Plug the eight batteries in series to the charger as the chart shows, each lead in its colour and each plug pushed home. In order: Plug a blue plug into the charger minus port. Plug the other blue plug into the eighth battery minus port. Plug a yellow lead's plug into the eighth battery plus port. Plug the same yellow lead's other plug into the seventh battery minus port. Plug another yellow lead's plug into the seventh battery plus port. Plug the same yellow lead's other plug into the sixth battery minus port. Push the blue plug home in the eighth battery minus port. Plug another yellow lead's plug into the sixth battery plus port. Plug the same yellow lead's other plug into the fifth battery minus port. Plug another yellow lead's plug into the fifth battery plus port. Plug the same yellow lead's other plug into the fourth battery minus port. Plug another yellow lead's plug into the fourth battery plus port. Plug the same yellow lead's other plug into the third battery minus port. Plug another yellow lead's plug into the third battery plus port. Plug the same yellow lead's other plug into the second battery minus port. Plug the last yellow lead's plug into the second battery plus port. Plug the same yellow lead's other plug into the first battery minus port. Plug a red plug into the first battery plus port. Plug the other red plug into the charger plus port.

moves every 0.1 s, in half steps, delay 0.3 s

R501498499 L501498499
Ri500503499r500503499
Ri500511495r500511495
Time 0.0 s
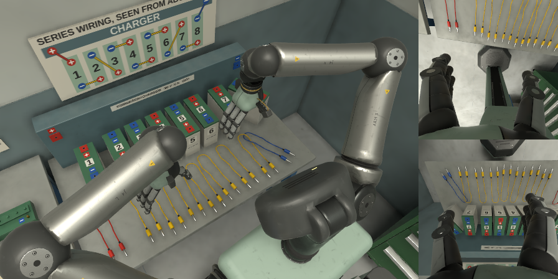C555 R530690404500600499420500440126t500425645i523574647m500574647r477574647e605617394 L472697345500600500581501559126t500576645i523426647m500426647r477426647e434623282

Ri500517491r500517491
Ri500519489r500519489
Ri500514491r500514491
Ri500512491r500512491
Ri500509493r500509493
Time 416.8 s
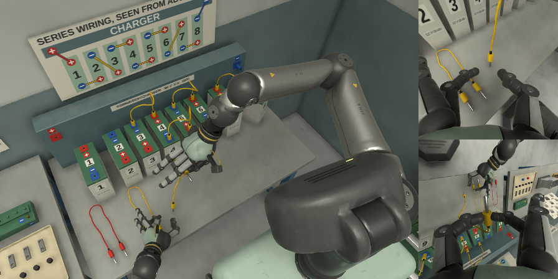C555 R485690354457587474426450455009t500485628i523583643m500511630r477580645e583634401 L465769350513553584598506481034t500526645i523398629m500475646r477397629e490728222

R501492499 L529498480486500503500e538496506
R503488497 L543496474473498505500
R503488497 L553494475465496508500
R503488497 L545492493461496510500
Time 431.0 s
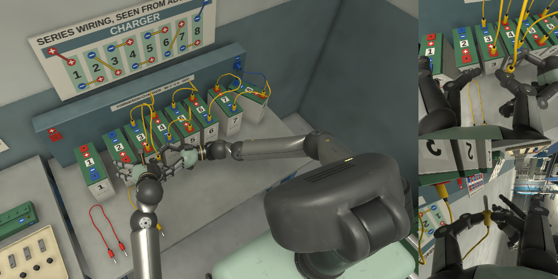C555 R456739394402500479521500402009t500485628i523583643m500511630r477578644e591698386 L451730386478561576597504525025t500522645i523399631m500480646r477401632e468731260

R503498497 L508496497499500499500e502500507
hold
L501498499r500497497
hold
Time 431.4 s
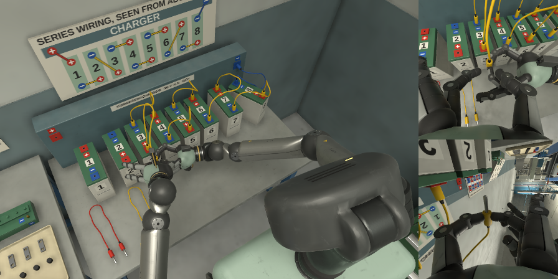C555 R454739393402500479521500402009t500485628i523583643m500511630r477578644e589698385 L459728384478563575597503526025t500522645i523398629m500479647r477399631e466730259

hold
L504498498
R501498499
hold
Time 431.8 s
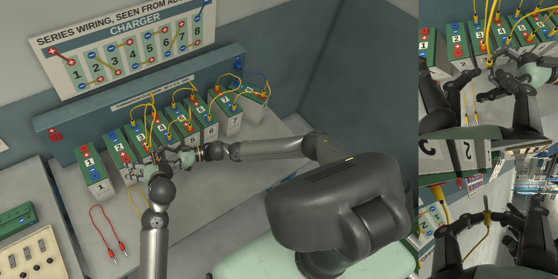C555 R454739393402500479521500402009t500485629i523583643m500511630r477578644e589698385 L459728384478563574597502526025t500522645i523397629m500479647r477399631e467730260

hold
L497504506501500499500
L496510513503500497500
L496512513504500498500
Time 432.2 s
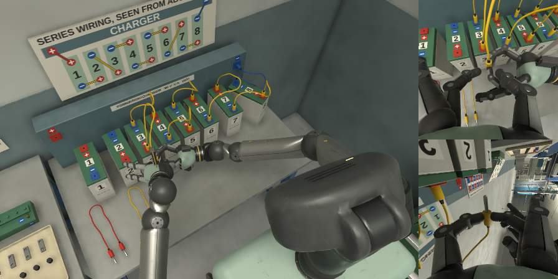C555 R455739393402500479521500402009t500485629i523583643m500511630r477578644e589698385 L459727384478563574597502526025t500522645i523397629m500479647r477399631e466730260

L496508510504500498500
L497504506
hold
hold
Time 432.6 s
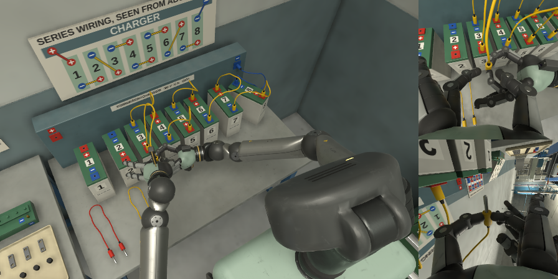C555 R455739393402500479521500402009t500485629i523583643m500511630r477578644e589698385 L458730387479562576597501526025t500522645i523397629m500479647r477399631e467730261

hold
L499504504494500500500
L498510511490502499500
L498514514493502499500
L498514514
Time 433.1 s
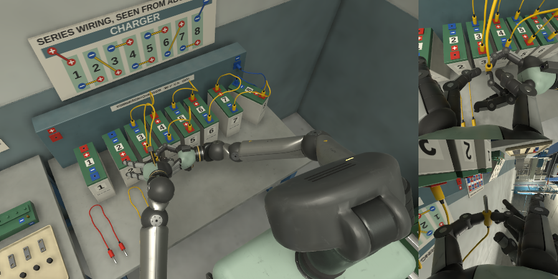C555 R455739393402500479521500402009t500485629i523583643m500511630r477578644e589698385 L458730388480562576597500526025t500522645i523397629m500479647r477399631e467730261

L495514514
L495510512
L497506506
hold
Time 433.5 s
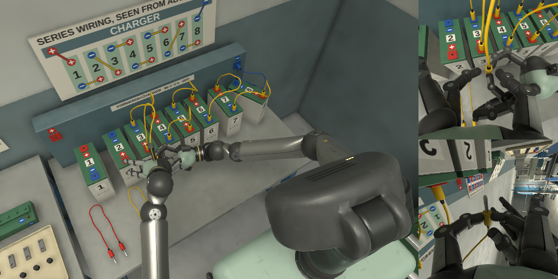C555 R455739393402500479521500402009t500485629i523583643m500511630r477578644e589698385 L457733391481565573597501525025t500522645i523397629m500479647r477399631e470731265

hold
Lt500499500m500502500r500498498
Lt500495500m500505500
hold
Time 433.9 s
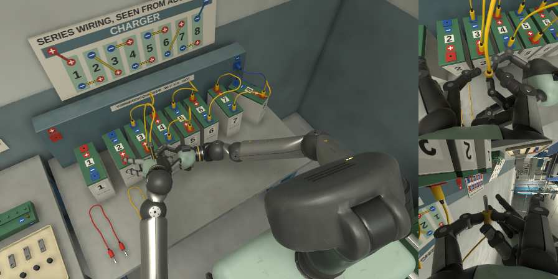C555 R455739393402500479521500402009t500485629i523583643m500511630r477578644e589698385 L457735393480565573597501525025t500522645i523397629m500479647r477399631e469730267

Lm500505500
Lt500495500m500505500
Lt500501500m500505500
Lt500501500m500505500
Lt500496499m500505498
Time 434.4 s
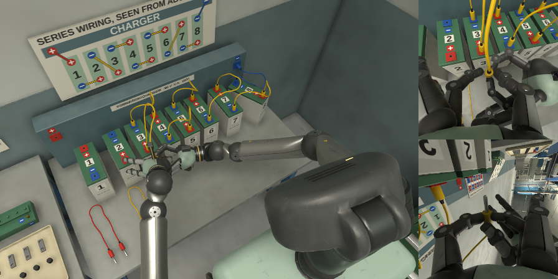C555 R455739393402500479521500402009t500485629i523583643m500511630r477578644e589698385 L457735393480565573597501525016t500518645i523397629m500484647r477400632e469730266

Lt500486495i500505504m500517492r500500499
Lt500478490i500506505m500528484r500503503
Lt500476488i500506505m500531481r500506505
Lt500477489i500506505m500532481r500506505
Li500506505r500506504
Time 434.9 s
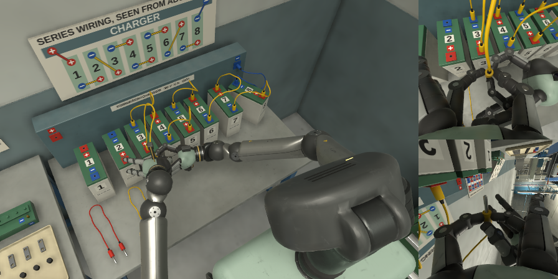C555 R455739393402500479521500402009t500485629i523583643m500511630r477578644e590698385 L457735393480565573597501525011t500517645i523399631m500488646r477401633e469730266

Li500507505r500505503
Li500507504r500504502
Li500507504r500506504
Li500507504r500507504
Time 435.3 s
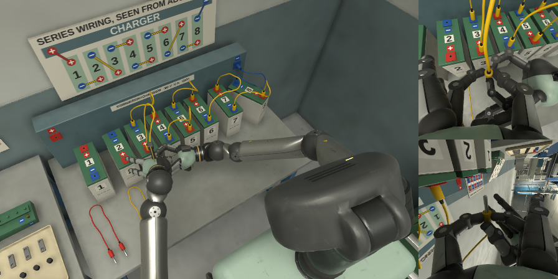C555 R454739393402500479521500402009t500485629i523583643m500511630r477578644e589698385 L457735393480565573597501525009t500515644i523406636m500488646r477409638e469730267

Li500507504r500507504
Li500507504r500503502
Li500506503r500503501
hold
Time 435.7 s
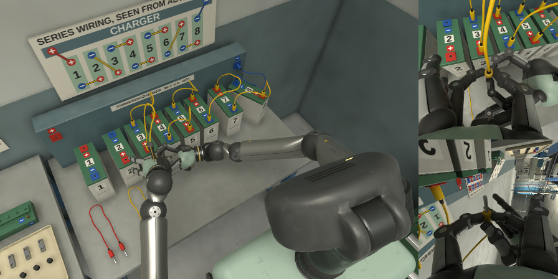C555 R454739393402500479521500402009t500485629i523583643m500511630r477578644e589698385 L457735393480565573597501525009t500515644i523414641m500488646r477415642e469730267

Rt500504498i500503498m500492495 Li500503501r500501500
Rt500500499i500501500m500499500 Lr500502501
Rt500499500m500501500 Lr500503501
Rt500499500
Rt500499500m500501500
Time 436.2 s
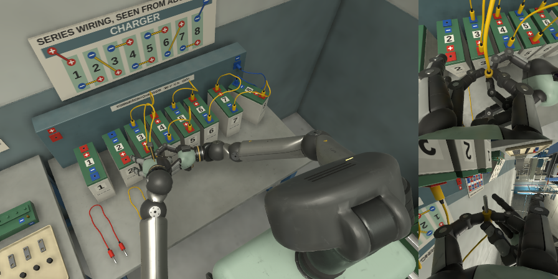C555 R454739393402500479521500402009t500484629i523583644m500511630r477578644e589698385 L457735393480565573597501525009t500515644i523421645m500488646r477419644e469730267

Rt500498500r500502499
Rt500494500i500504497m500506499r500506497
Rt500492500i500511493m500510499r500512494
Rt500494500i500514490r500517490
Rt500497500i500513490m500505500
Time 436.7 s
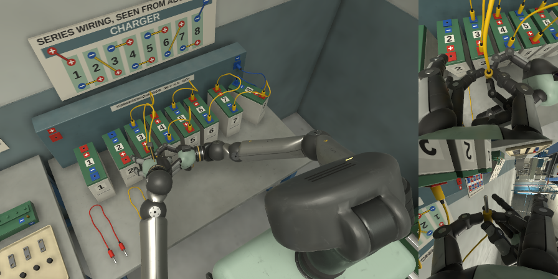C555 R455739393402500479521500402013t500483629i523584643m500513631r477578644e590698385 L456735393480565573597501525009t500515644i523422645m500488646r477422645e469730266

Ri500509493r500511492
Ri500506495m500499501r500508494
hold
Rm500499500r500504497
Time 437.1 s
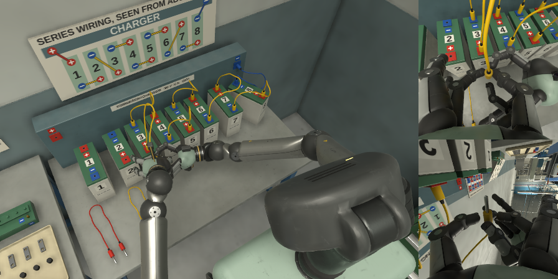C555 R455739393402500479521500402028t500477628i523596635m500522630r477593636e590698385 L457735393480565573597501525009t500515644i523422645m500488646r477422645e469730266

Ri500501499
Ri500502498
R513498501
R536498506
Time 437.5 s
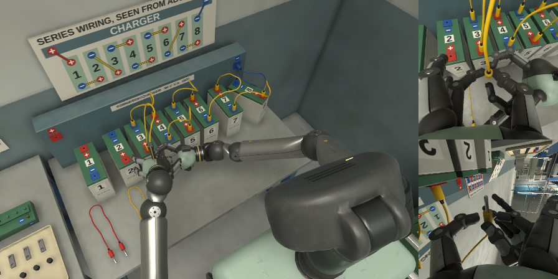C555 R455739393402500479521500402027t500476628i523601631m500521631r477602629e589698385 L457735393480565573597501525009t500515644i523422645m500488646r477422645e469730266

R558498510t500501500m500499500
R570498513499500499500t500503499i500500499m500496498r500498502
R574496514491498489500t500501500i500502498m500499500r500500499 L496492499
R576494513482498475500t500502500i500501499m500497499r500499501e566448523 L483482501
R577492511476500464500t500500501i500504496m500501501r500501499 L462478506
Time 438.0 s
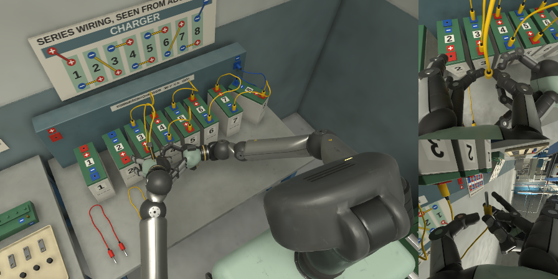C555 R461739394402500480520500402027t500476628i523601631m500521630r477602629e596697386 L456735393481565573597501525009t500515644i523422645m500488646r477422645e469730266

R581492512471502457500r500503497 L431484513499500501500
R584490512471504454500m500502501r500502498 L409490516499500504500
R581490512473506456500r500502498 L400490517e491486548
R581490512473508456500r500503497 L399488524502500504500
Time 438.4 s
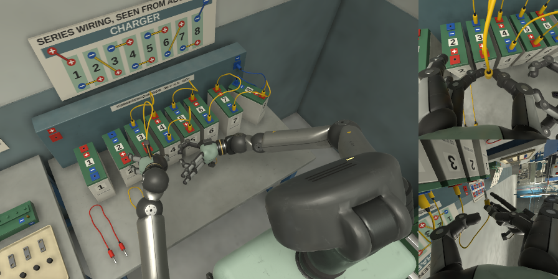C555 R477738397403513479519485403023t500478628i523599632m500519630r477600631e611687390 L452732394480565573597501525009t500515644i523422645m500488646r477422645e472730270

R580492511473510456500r500503497 L405488535502502504500
R581490512476512456500 L420488554502500504500
R581490512476514456500i500504496 L444486576500500506500
R578490513478516456500 L470486592500500506500
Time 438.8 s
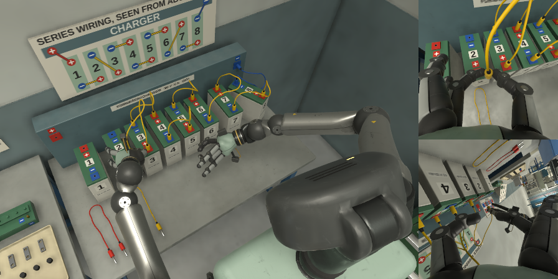C555 R496737401411539478506460408025t500478629i523599633m500520631r477600631e625673391 L432730399479565573597504525009t500515644i523422645m500488646r477422645e472728280

R577490508478520456500 L493486599502500504500e456446565
R575490501481522455500 L501490593502500504500
R573490491483524454500i500504496e506464503 L495494585502500504500
R570488477484524455500e502468504 L477504558502500504500
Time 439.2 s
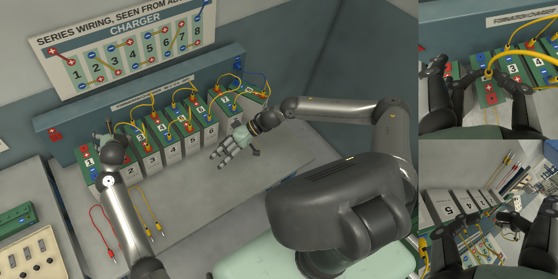C555 R514736404425562477480447418025t500478629i523598633m500520631r477600631e633663390 L419728415477564573597507524009t500515644i523422645m500488646r477422645e462719293

R564486464486526457500e500474503 L454514517
R558488452490526458500e496482504 L447522489
R552486447491526459500i500504496e490484507 L457522482
R545490454494524465500e486486509 L474520487
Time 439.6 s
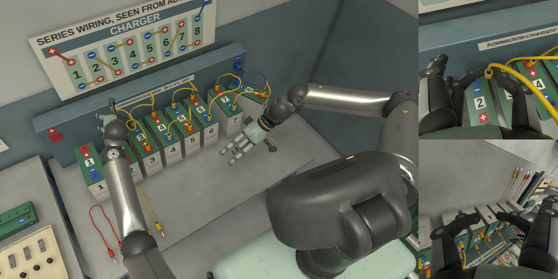C555 R530735402445581479449448431025t500478629i523598633m500520631r477600631e637656389 L417727434476563574597510523009t500515644i523422645m500488646r477422645e456707306

R533492468496518475500 L490508493e494498503
R519496479498510485500i500506494
R508498488498504493500
hold
